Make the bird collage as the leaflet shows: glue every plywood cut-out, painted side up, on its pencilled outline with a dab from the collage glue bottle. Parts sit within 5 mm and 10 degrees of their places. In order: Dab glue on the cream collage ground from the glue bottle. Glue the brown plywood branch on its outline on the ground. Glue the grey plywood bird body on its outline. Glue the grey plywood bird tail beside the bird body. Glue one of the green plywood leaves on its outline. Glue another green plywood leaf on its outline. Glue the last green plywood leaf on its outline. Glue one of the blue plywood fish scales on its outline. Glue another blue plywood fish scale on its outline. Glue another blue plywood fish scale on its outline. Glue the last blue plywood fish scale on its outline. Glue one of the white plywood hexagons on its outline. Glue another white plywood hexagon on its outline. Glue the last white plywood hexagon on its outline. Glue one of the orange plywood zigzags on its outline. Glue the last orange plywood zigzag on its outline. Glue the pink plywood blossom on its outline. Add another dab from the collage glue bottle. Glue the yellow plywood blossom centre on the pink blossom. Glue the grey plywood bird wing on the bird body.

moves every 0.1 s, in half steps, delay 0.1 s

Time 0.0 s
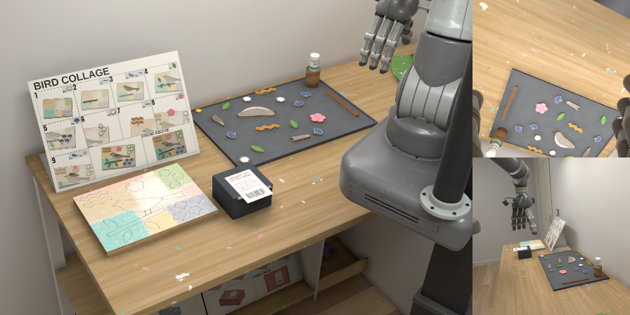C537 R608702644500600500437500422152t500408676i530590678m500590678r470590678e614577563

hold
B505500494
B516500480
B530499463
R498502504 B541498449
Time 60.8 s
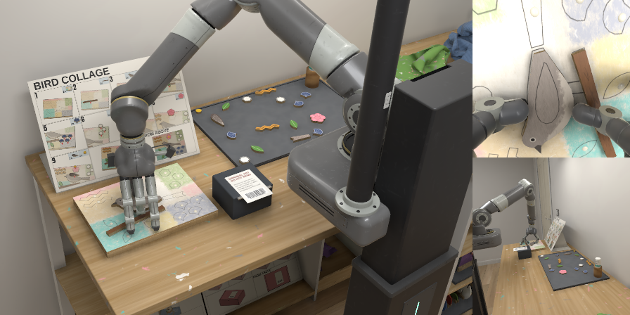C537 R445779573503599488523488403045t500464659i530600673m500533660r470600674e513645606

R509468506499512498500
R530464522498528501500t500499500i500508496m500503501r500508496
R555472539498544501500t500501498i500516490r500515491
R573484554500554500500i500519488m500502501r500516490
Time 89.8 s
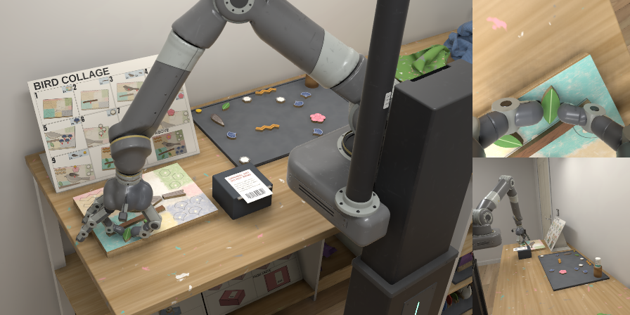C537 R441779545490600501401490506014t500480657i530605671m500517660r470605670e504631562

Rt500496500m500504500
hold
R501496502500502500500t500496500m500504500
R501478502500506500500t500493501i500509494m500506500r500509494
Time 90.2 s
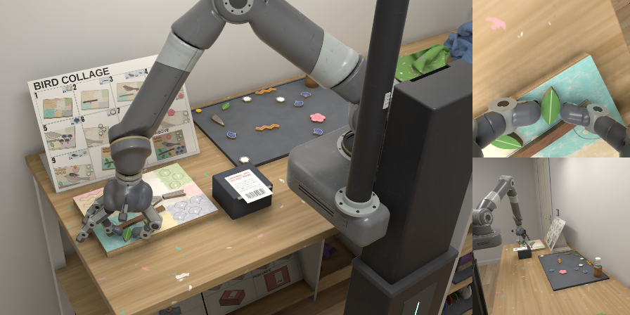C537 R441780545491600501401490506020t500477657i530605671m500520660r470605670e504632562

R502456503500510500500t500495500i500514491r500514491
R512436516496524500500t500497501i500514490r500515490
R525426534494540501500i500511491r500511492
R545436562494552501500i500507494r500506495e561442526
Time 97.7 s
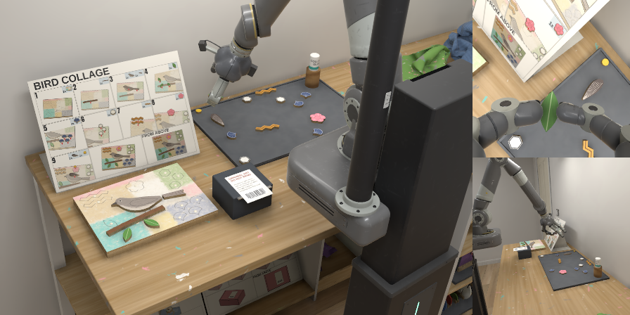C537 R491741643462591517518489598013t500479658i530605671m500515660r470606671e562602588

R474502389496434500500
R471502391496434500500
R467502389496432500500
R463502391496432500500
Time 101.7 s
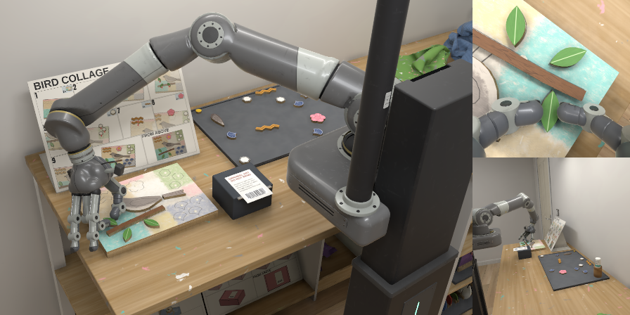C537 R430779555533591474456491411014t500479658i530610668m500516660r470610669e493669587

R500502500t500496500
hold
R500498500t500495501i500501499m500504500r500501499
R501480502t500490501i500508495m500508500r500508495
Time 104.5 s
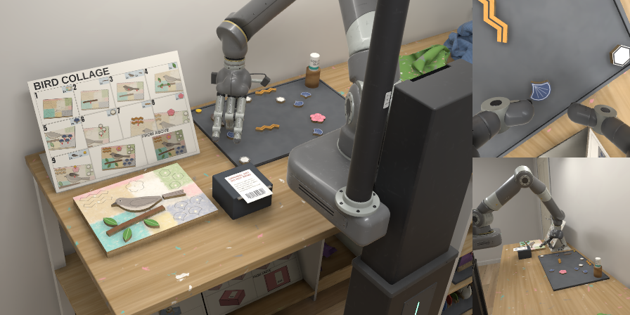C537 R505771655499599487486487402034t500470658i530625657m500527660r470622659e570635631

R501506502
hold
hold
R500514500
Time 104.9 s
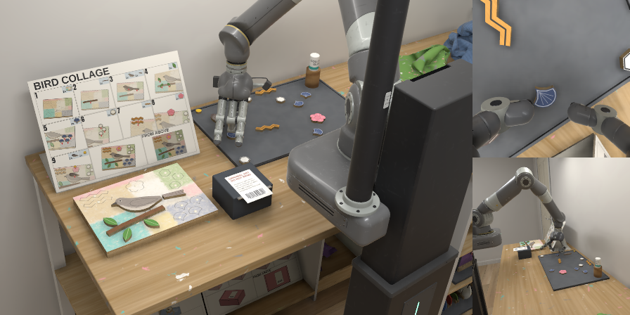C537 R506774656498599487486487402034t500470658i530625657m500527660r470622659e570637633

R500530500500502500500
R498534501
R500530500500502500500
R500522500
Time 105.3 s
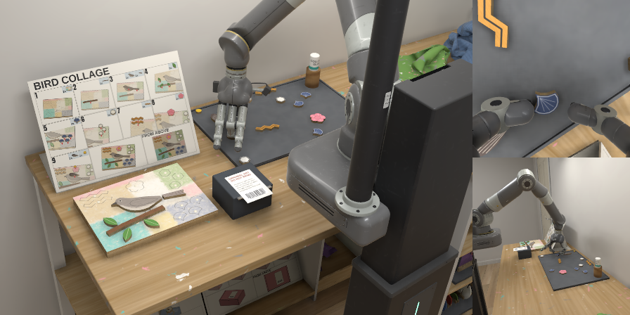C537 R506779656498599487485487402034t500470658i530625657m500527660r470622659e569640634

R499516498
R499508498
hold
R502502499
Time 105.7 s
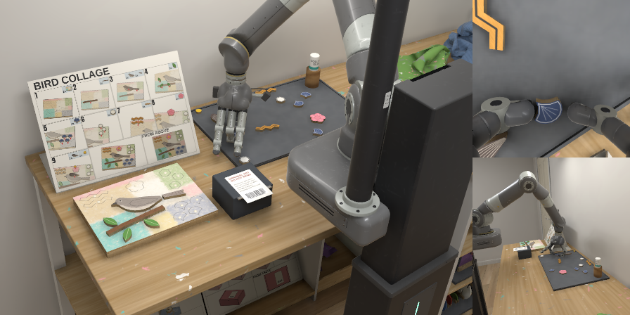C537 R506783656498599487484487402034t500470658i530625657m500527660r470622659e568642636

hold
Rt500504500m500496500r500502498
Rt500505500m500495500
Rm500495500
Rm500495500r500503497
Rt500503500m500495500
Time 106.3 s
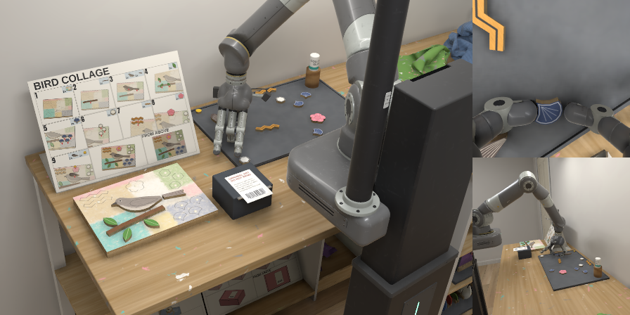C537 R506783656498599487485487402027t500474658i530625657m500523660r470621660e568642636

Rm500495500
Rt500503500m500495500
Rt500499500m500498499
Rt500501499i500496503m500496498r500501499
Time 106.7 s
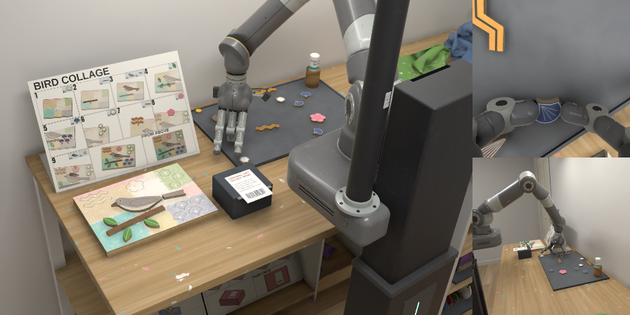C537 R506783656498599487485487402021t500475658i530625657m500519661r470621660e568642636

Ri500493506r500498502
R500500500t500503499i500493506m500496498r500496503
R498488501i500492506r500496503
R498474501500502500500i500492506r500496503
R498460497500510500500r500495504
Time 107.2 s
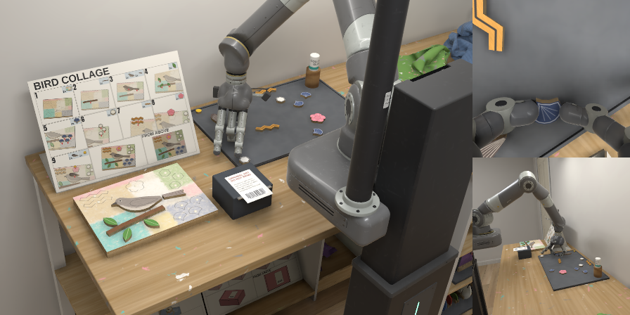C537 R506782656498599487484487402021t500475658i530617663m500519660r470617664e568641635

R494452490500518500500i500493504r500495504
R481448477500528500500r500497502
R468452459500534500500i500496502r500501499
R453464440500540500500i500497502
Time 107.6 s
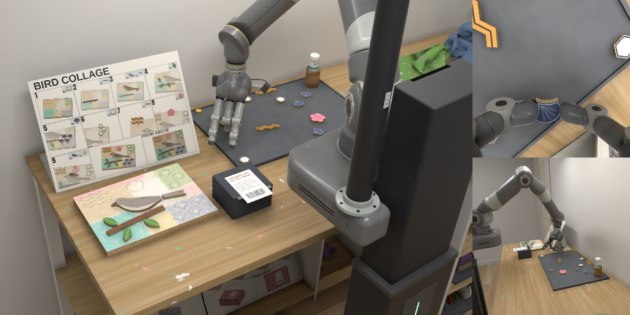C537 R504772653496599488471487405021t500475658i530608669m500519660r470612668e569633630

R442480421500544500500
R431492411498548501500
R427498404498554501500e438478461
R428500399500556500500e430478451
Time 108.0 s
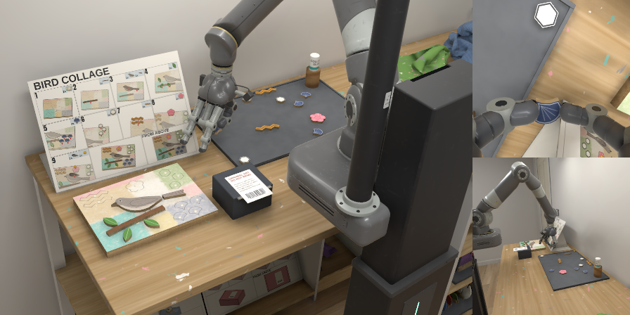C537 R491766637492599490441487421021t500475658i530605671m500519660r470610669e559625621

R430500398500554500500e426478440
R435500399500552500500
R444500401498552501500
R456498402498548501500
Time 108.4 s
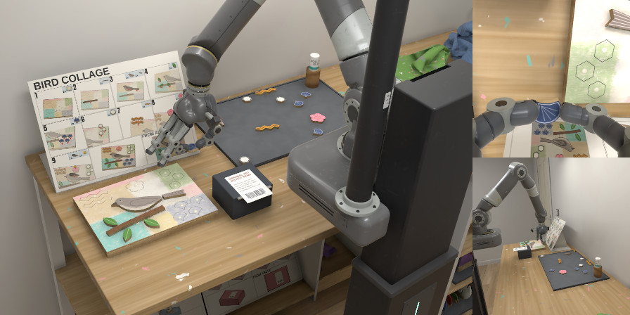C537 R475767614489599494413488452021t500475658i530605671m500519660r470610669e543620608

R470498401500546500500
R480498402501544502500
R498500405501542502500
R515506411500542500500
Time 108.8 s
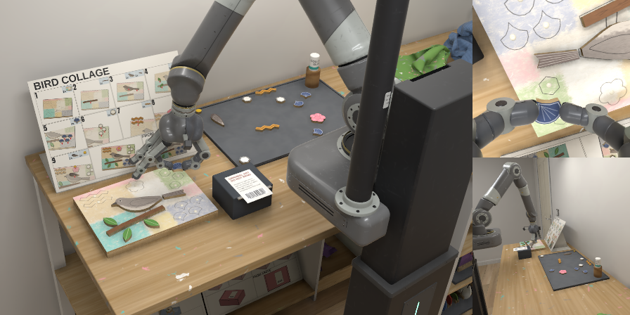C537 R467767592487599498402487487021t500475658i530605671m500519660r470610669e531616590

R519520425500538500500
R515532444500530500500
R509536469500522500500
R504532488500516500500
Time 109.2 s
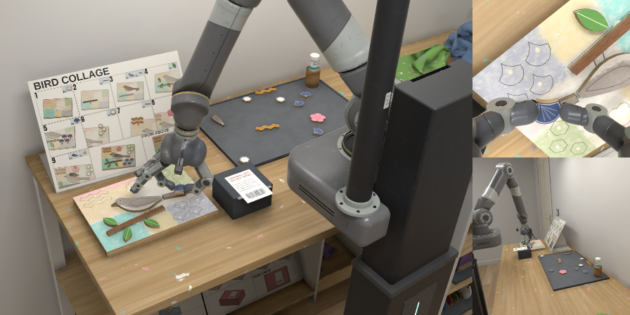C537 R470771575487599502402487516021t500475658i530605671m500519660r470610669e524614573

R502520496500508500500
hold
R500498500500500500500
hold
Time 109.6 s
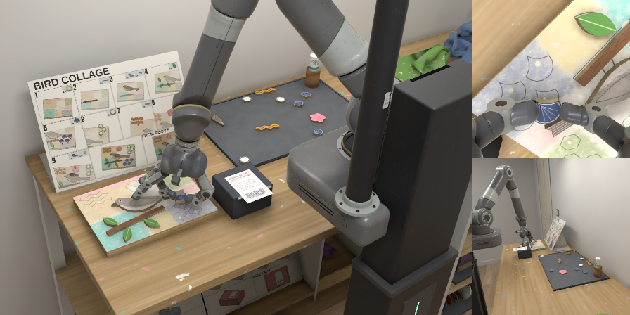C537 R471775574487599503404487523021t500475658i530605671m500519660r470610669e520616569

R500502500500498500500
R500512496500492500500
R500520496500488500500
R499518498500492500500
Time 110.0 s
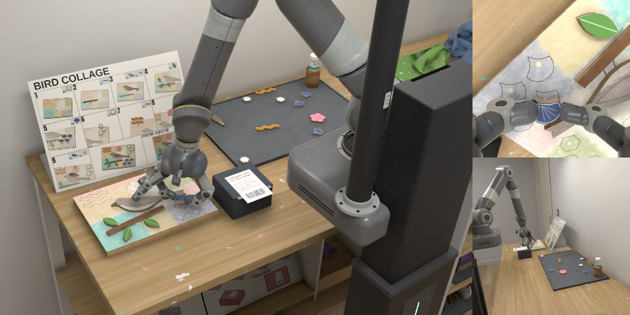C537 R471776573487599503403487521021t500475658i530605671m500519660r470610669e519617569

R500510500
R502504499
R502502499
hold
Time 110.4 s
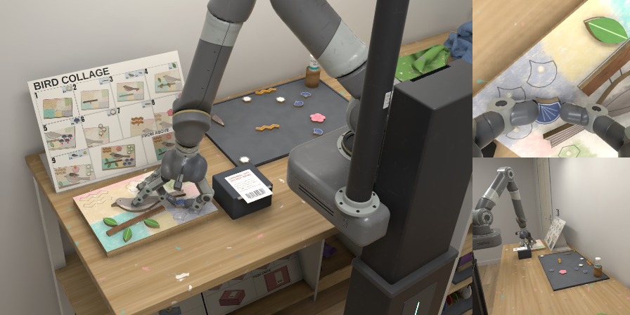C537 R471779573487599503402487517021t500475658i530605671m500519660r470610669e517619570

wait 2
Rm500496499
R500502500t500501499m500498499r500502499
Rt500499500m500501500r500501500
Rt500498500m500502500
R500502500t500497500m500503500
Rt500496500m500504500
hold
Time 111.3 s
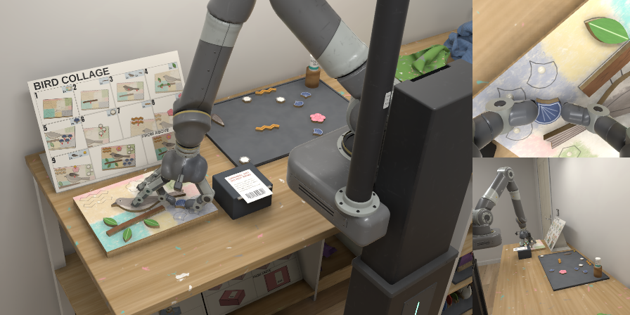C537 R471779573487599502402487518025t500473658i530606671m500521660r470610669e517619570

R500498500t500496500m500503500
R501478502500504500500t500490501i500507496m500509500r500507494
R503454505500510500500t500493500i500513491r500511491
R514432519499524498500t500496500i500516488m500507500r500510492
R527422540499536498500i500512491
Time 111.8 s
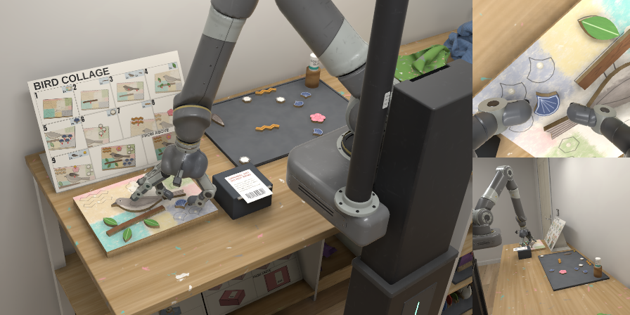C537 R471774574487599503403486521039t500466658i530611667m500529660r470612668e521615569

R545438569499544498500t500501500i500508494r500506495
R562462593499550498500r500505496
R571484607499552498500i500501499r500505496
R573496610499552498500i500501499
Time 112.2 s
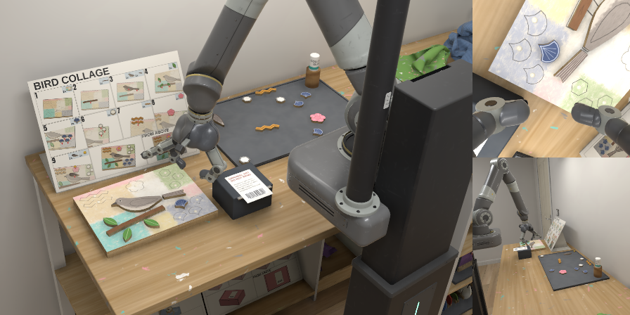C537 R481761588489599506415487552043t500466657i530624658m500532660r470616664e536606571

R572500609501552497500r500505496
R573500608501552497500r500505496
R573500608500550500500
R572500609500550500500
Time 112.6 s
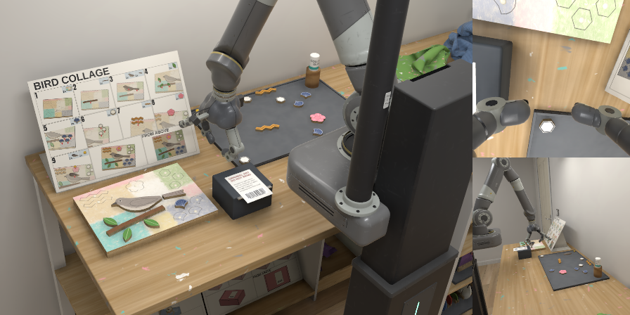C537 R497760612493599509443489581042t500466657i530623659m500532660r470622660e542605579

R572500609501552497500
R571500607501552497500
R571500607502550499500
R573500608500550500500
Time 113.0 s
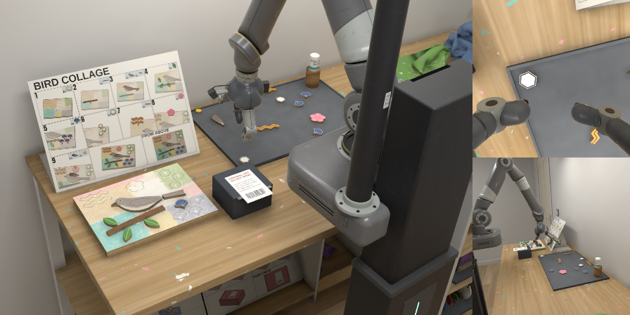C537 R513760637498599510480489597042t500466657i530623659m500532660r470625657e546607588

R573500608500552500500
R572500609502552499500
R571500607502550499500
R572500606500550500500
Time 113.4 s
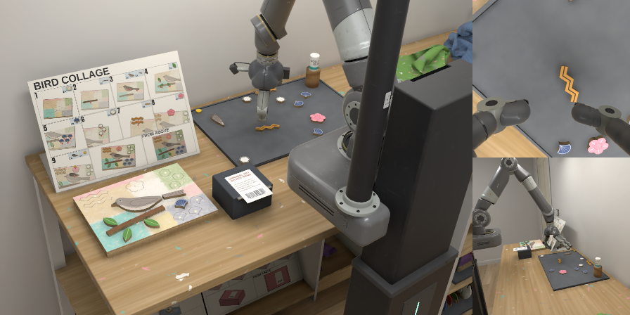C537 R530760661502599510520490598042t500466657i530623659m500532660r470625657e548612599

R573500608500550500500
R572500606502550499500
R568508603502550499500
R564518597502548499500
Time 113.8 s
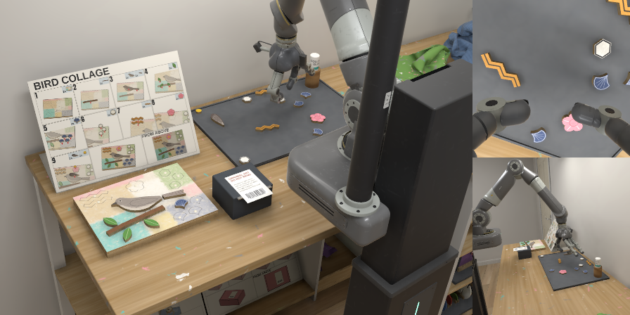C537 R546760685506600508556491582042t500466657i530623659m500532660r470625657e549620612

R552536576502540499500
R534552552503534501500
R518552526503526501500
R506544510503518501500
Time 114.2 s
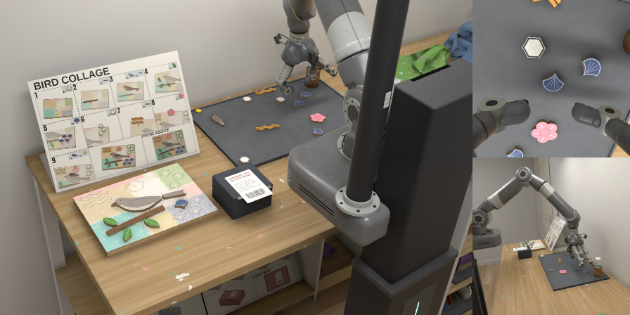C537 R558768702508600505580491559042t500466657i530623659m500532660r470625657e549634625

R501524502503510501500
hold
hold
R499500498
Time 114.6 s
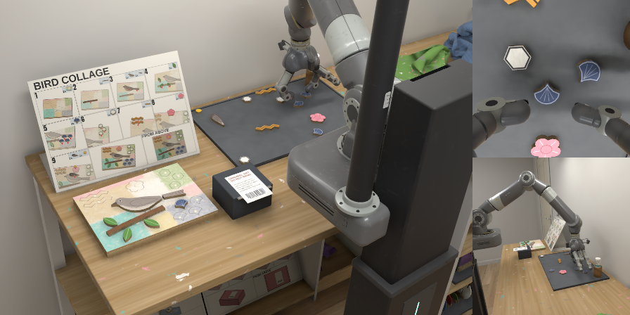C537 R559774704508600505585491552042t500466657i530623659m500532660r470625657e548638628

hold
hold
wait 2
R497500499
hold
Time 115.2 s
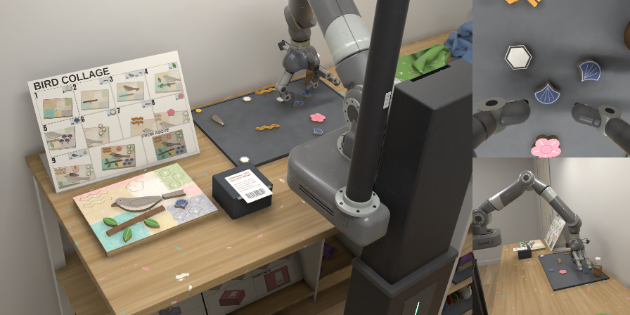C537 R559774704508600505585490552042t500466657i530623659m500532660r470625657e548638628

hold
hold
R502514499e505508509
R502530499500502500500e504518514
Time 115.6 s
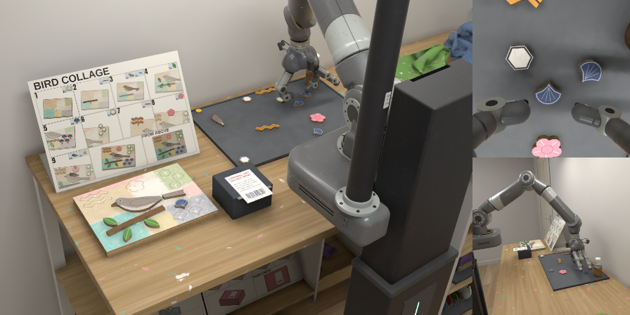C537 R558774704508600505585490552042t500466657i530623659m500532660r470625657e548638628

R500534500e499522514
R500530500500502500500e500518512
R500522500
R502516499
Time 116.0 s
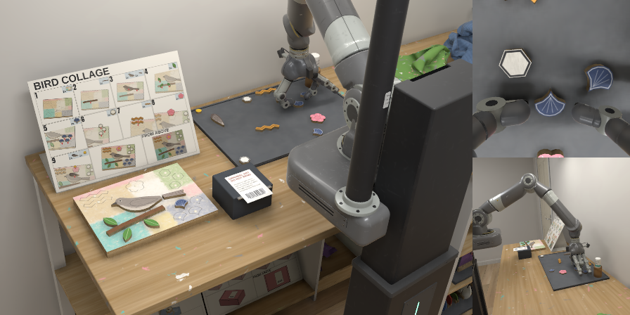C537 R558781703508600505586491551042t500466657i530623659m500532660r470625657e548642630

R500508500
hold
Rt500500501
hold
Rt500505501m500496500
R500502500m500495500
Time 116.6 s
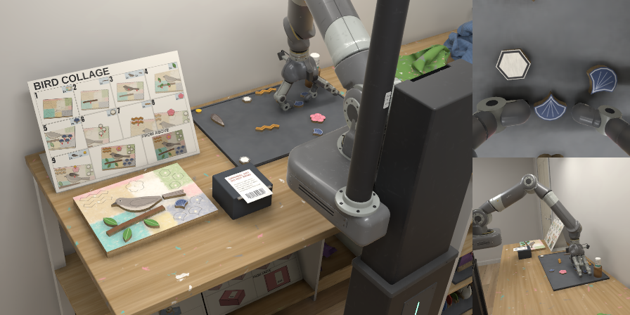C537 R559783703508600505586491551042t500466658i530623659m500532660r470625657e549643631

R500502500t500505500m500495500
Rt500504500m500495500
Rt500503500m500495500
Rt500503500m500495500
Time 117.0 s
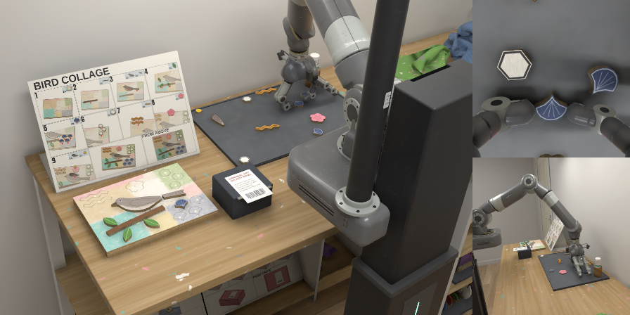C537 R558783703508600505586491551032t500471658i530623659m500526660r470625657e549643631

Rt500498500m500499500
Rt500500499i500500499m500497498r500498502
R500500500t500501499i500497503m500497498r500494505
R500488500t500503499i500495504m500496498r500493506
R500474500500498500500t500502500i500496503m500498500r500494505
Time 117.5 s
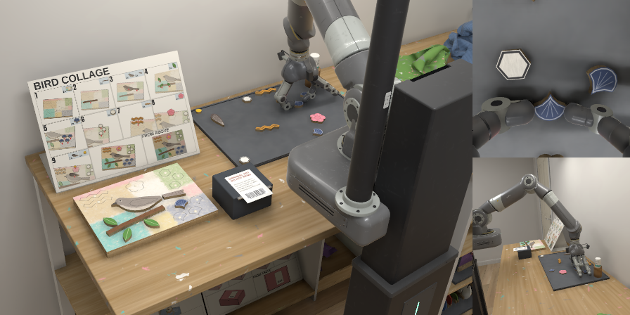C537 R558783703508600505586491551029t500471658i530620661m500523659r470623659e549643631

R498458497500488500500m500498500r500494505
R496448490499478498500i500496503
R492438479499468498500t500502499i500496503m500497499r500497502
R481434462500460500500r500501499
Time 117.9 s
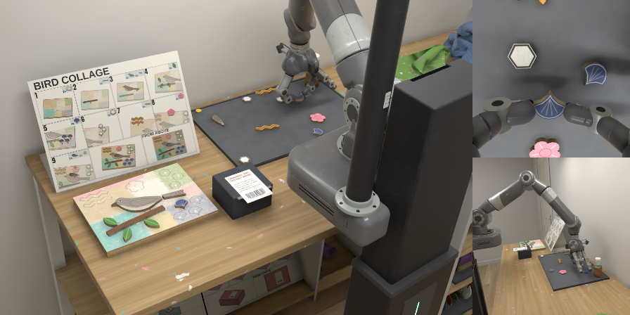C537 R558774703508600506581490558028t500471658i530616664m500523660r470616665e550637627

R471442438500454500500t500503499i500497502r500501499
R462456415498448501500m500496499r500498501
R451474398497442499500i500497502r500496503
R448488389497440499500i500496502r500495503
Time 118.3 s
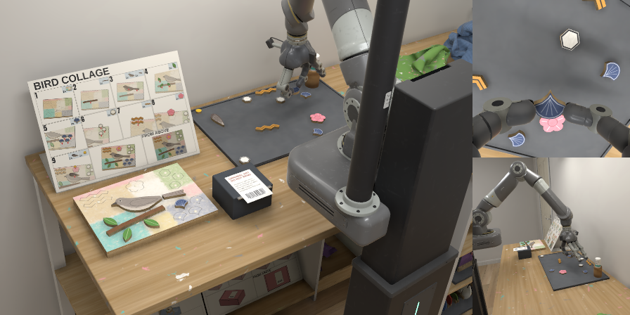C537 R552762689505599509555490583028t500472658i530612667m500523660r470615665e553622615

R445496384497438499500i500496502r500495503
R444500382498438501500i500496502
R443500385498438501500i500497502r500496503
R441500386497438499500
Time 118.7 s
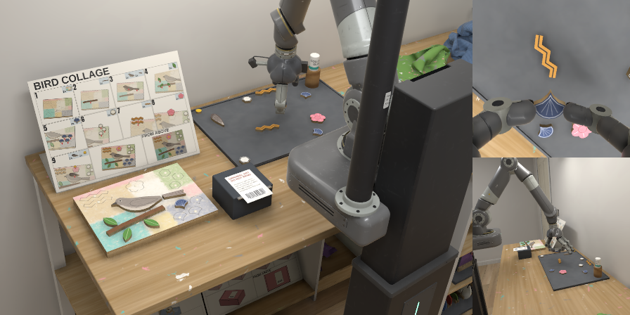C537 R539760664501599510509490599028t500472658i530607669m500523660r470609669e555611602

R440500387499438498500
R437500386498436501500
R433500388498438501500r500501499
R433500391498438501500
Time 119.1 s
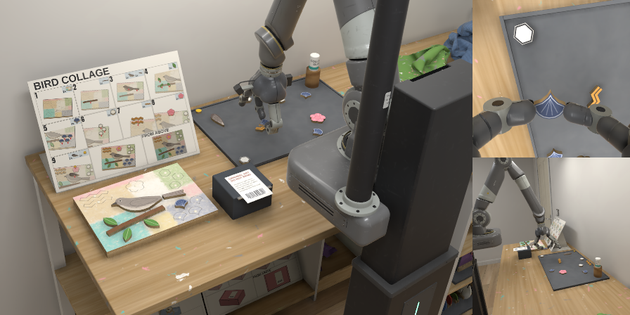C537 R526760638496599509461490591028t500472658i530606671m500523660r470606671e555605591

R428500391497436499500
R427500392497438499500r500499500
R425502394498438501500
R424500396498438501500
